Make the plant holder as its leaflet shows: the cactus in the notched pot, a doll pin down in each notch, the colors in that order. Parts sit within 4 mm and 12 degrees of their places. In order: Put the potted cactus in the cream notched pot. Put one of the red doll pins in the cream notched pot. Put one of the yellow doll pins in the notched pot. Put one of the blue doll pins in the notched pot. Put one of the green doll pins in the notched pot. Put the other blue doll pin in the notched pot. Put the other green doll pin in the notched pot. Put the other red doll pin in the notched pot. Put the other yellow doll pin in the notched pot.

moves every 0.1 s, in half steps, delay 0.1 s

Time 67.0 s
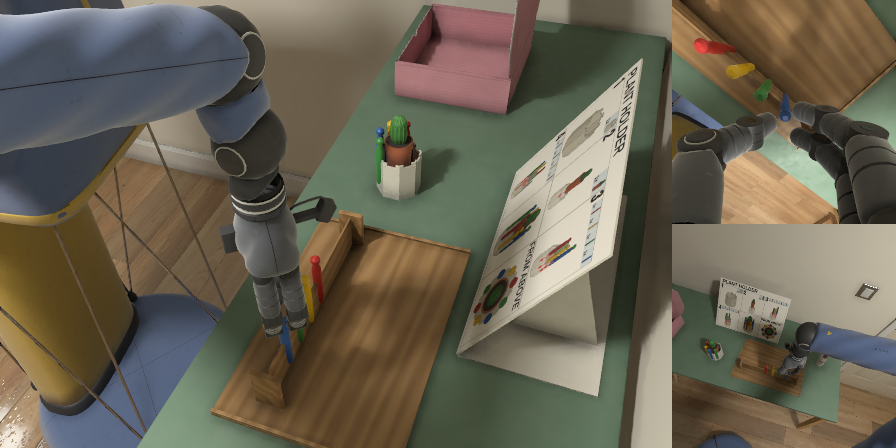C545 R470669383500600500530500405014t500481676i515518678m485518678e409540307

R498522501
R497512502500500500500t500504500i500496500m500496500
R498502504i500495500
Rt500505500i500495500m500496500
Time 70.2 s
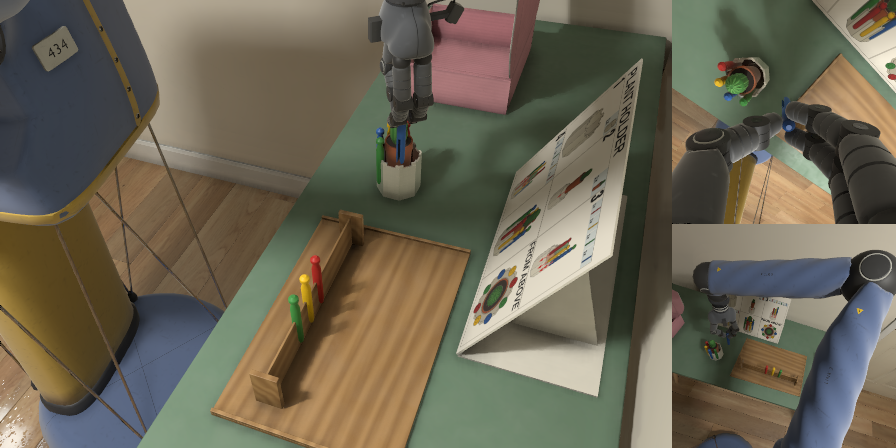C545 R516647461499600499525500403002t500487677i515511678m485512678e465522374

R530530552
R518540532
R506536513
R501522504
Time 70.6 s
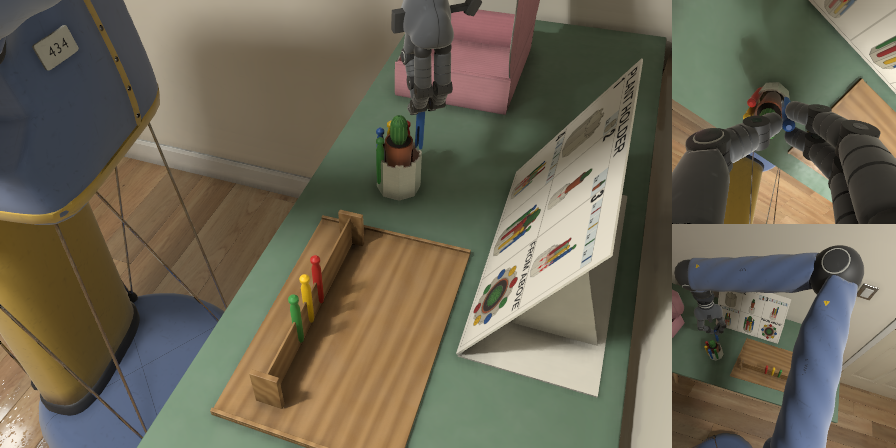C545 R523653473499600500525500403002t500487677i515511678m485512678e474527386

R498508501
hold
hold
hold
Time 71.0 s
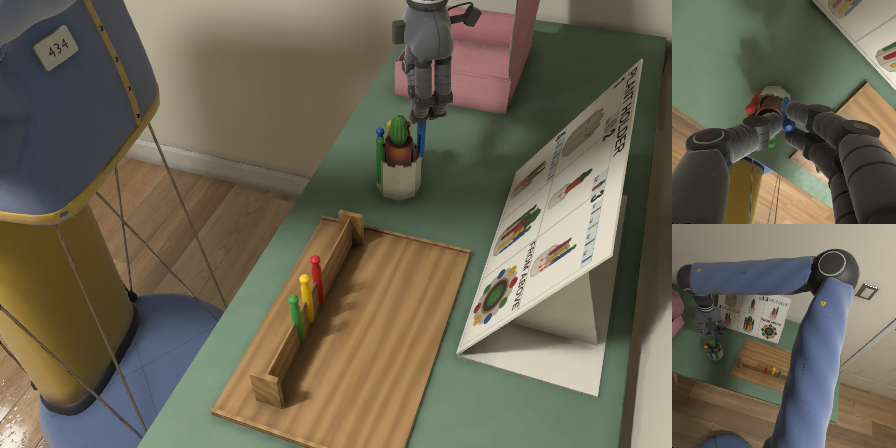C545 R524656474500600500525500403002t500487677i515511678m485512678e475530386

R499502506498502501500
R497504507497502502500
R496506505
R498508504498500501500
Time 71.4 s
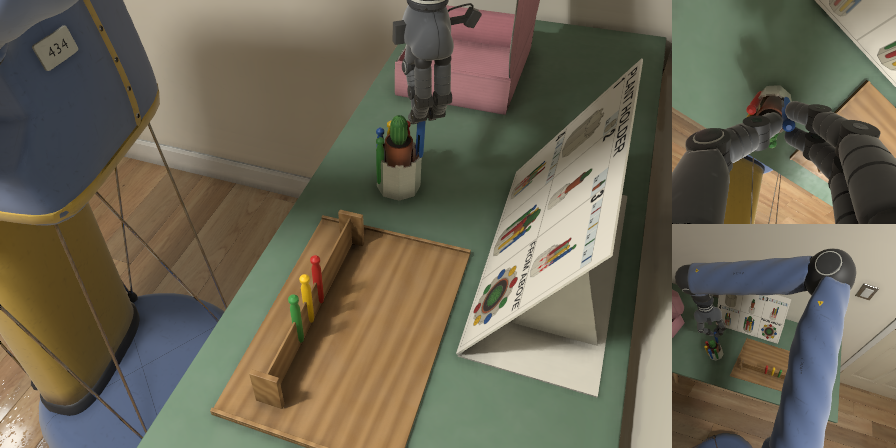C545 R524657474499600499524499403002t500487677i515511678m485512678e476530387

R497508502
R498508501
R498508501
R500508503
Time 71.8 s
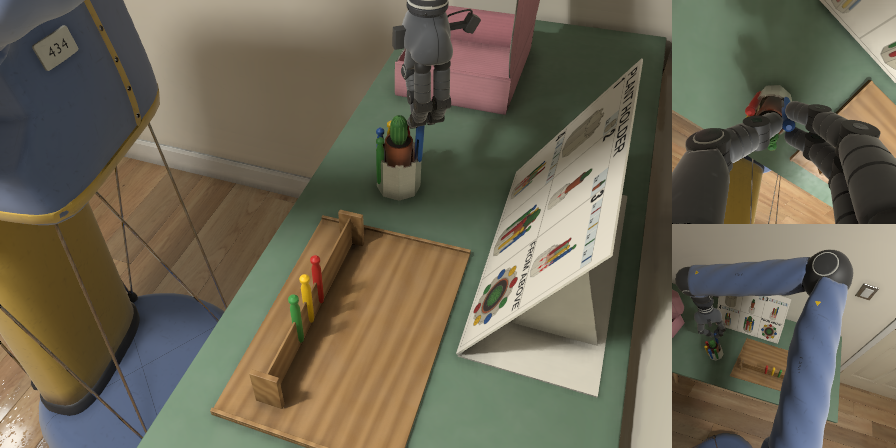C545 R524660474499600498524499403002t500487677i515511678m485512678e477531388

R500508503
R498508501
hold
hold
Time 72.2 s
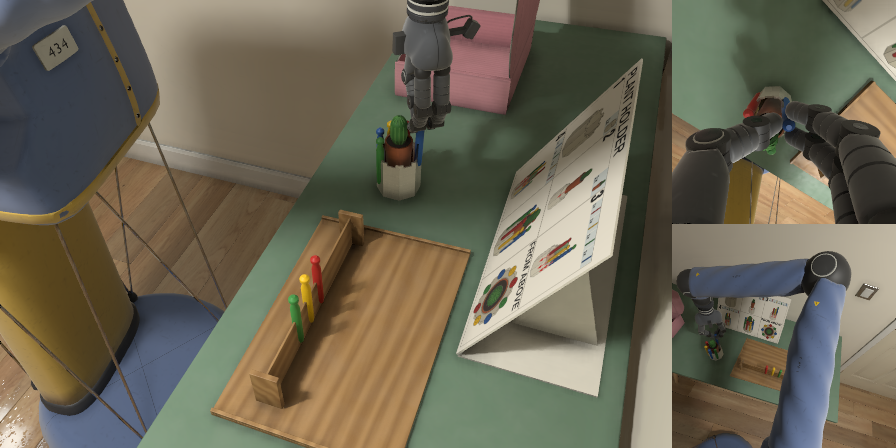C545 R524662474499600498524499403002t500487677i515511678m485512678e477533388

R498498504
hold
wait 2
R498502501
R497508502
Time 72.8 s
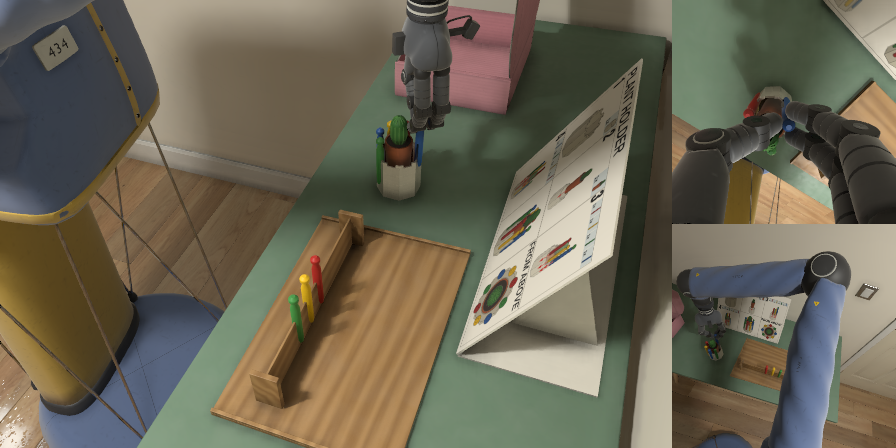C545 R524662474499600498524499403002t500487677i515511678m485512678e478533388

R498516504
R498522504
R500518503
R500510503
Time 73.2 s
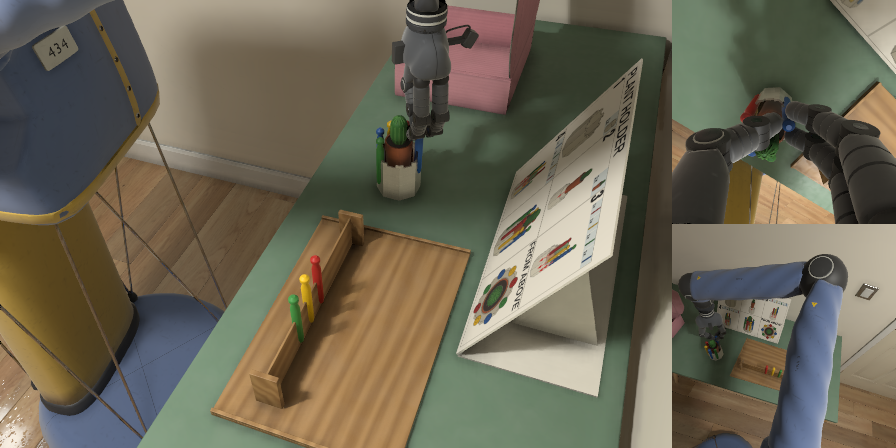C545 R523666474498600498524499403002t500487677i515511678m485512678e479535388

Rt500500499i500501500m500501500
R497500502t500496500i500504500m500504500
Rt500494500i500507500m500505500
Rm500505500
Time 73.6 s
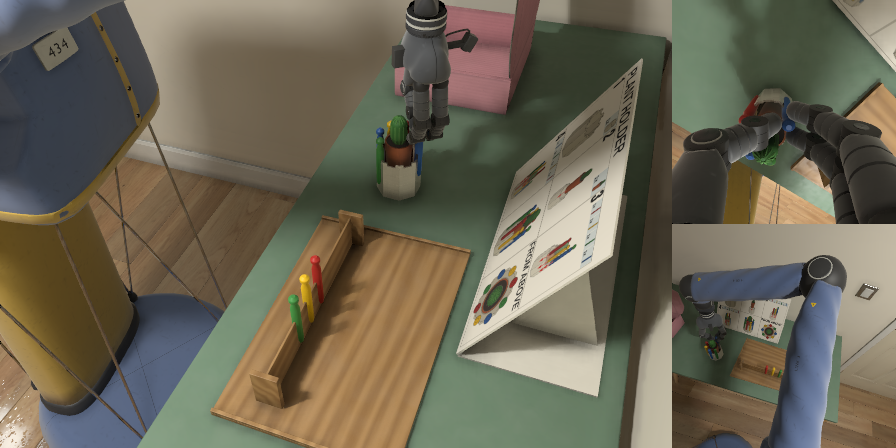C545 R523667474499600498524499403004t500486676i515512678m485513678e479536388

hold
hold
hold
R500496503
R500484503
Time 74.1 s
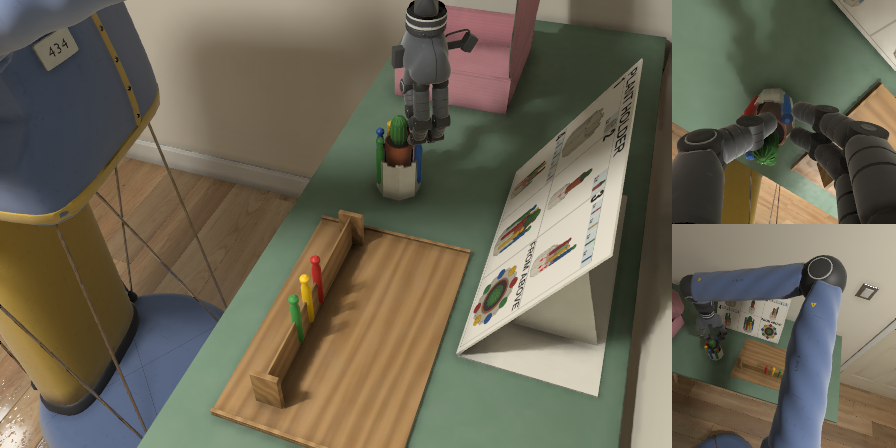C545 R523667474499600498524499403014t500481677i515518678m485518678e479536388

R498470501e490482500
R496454498e484472494
R491446491500504500500e481472487
R480462472500514500500e480484465
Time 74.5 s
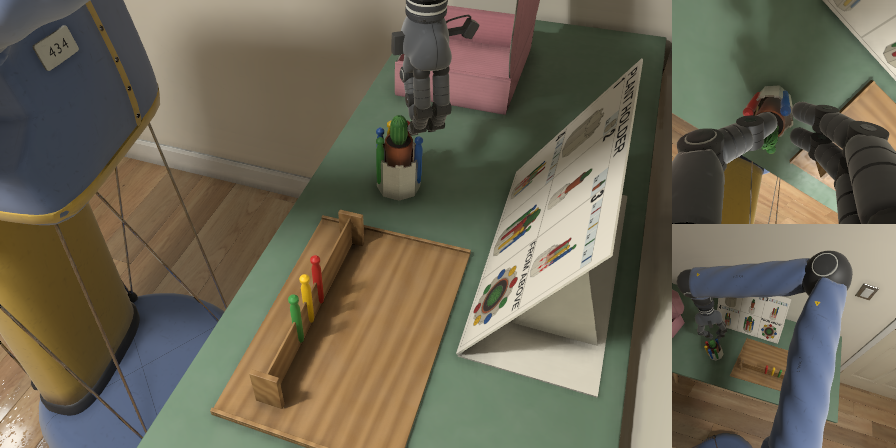C545 R523660474499600499524499403014t500481677i515518678m485518678e477532388

R469484449500524500500e477498443
R455496422501534502500e467506415
R442496404498544501500
R434496393498550501500
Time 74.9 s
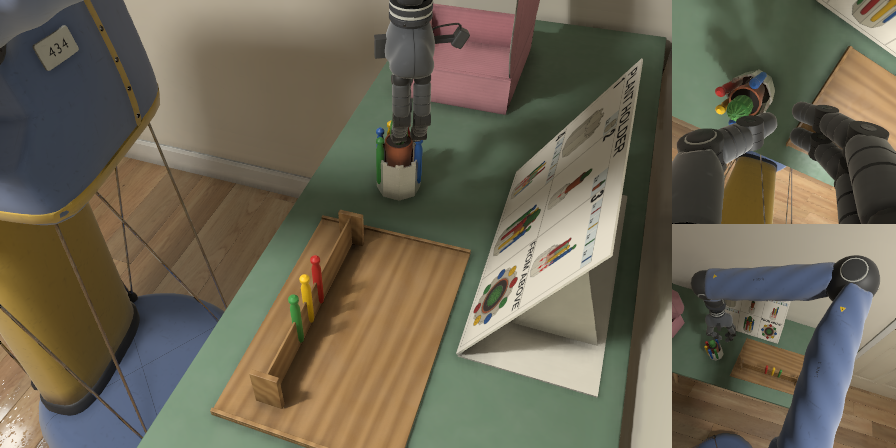C545 R517657462499600499506499400014t500481677i515518678m485518678e470529374

R430498388500552500500
R431498385500554500500e427514383
R432496386498552501500e421510392
R431496385497552502500e412514393
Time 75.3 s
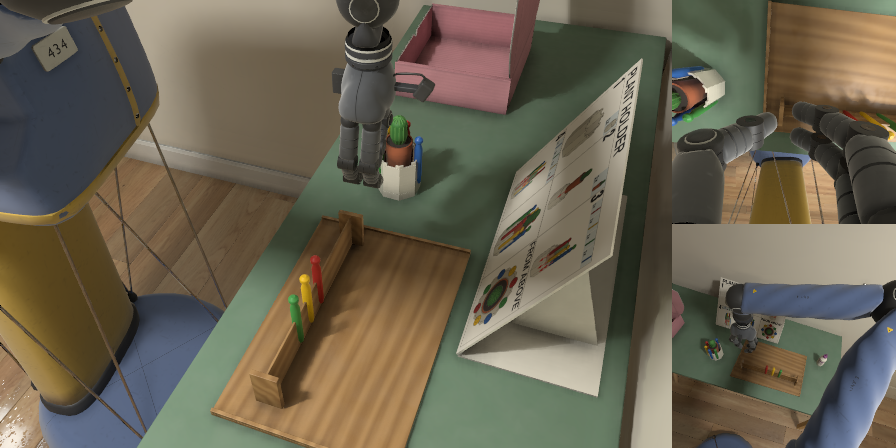C545 R500657434500600501462501407014t500481677i515518678m485518678e456532348

R431498385498554501500e405520396
R432506386498552501500e402528400
R432518389498550501500e403536407
R439534403497544502500
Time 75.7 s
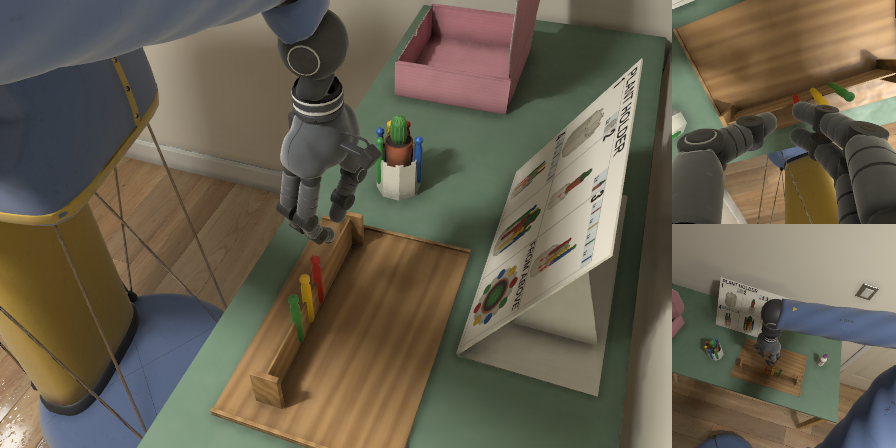C545 R484658409500600501429501430014t500481677i515518678m485518678e434536324

R452542421497536502500
R468536447497526502500
R481522469497516500500
R492508489
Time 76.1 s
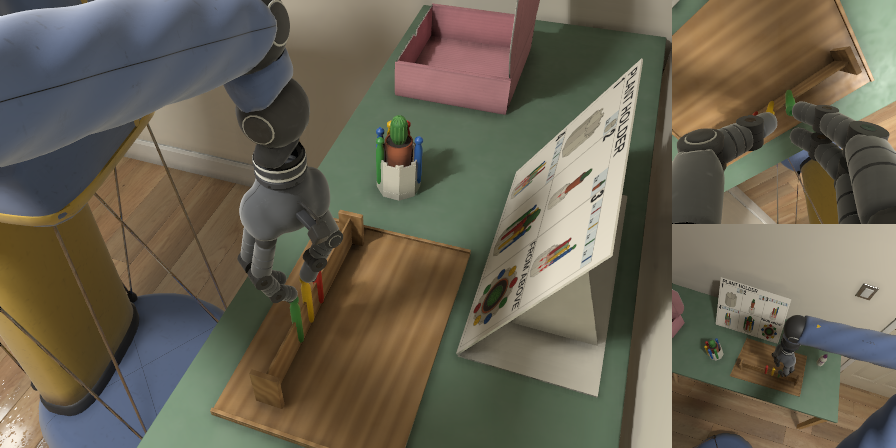C545 R475666393500600501414500449014t500481677i515518678m485518678e419546309

hold
hold
hold
R500502503
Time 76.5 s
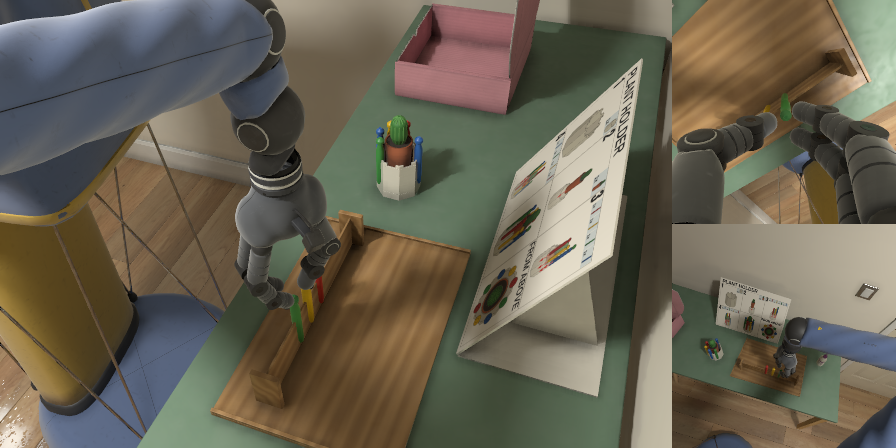C545 R474667392500600500413500451014t500481677i515518678m485518678e418547308

R502510503
R502518503e507508500
R500522503
R497520502
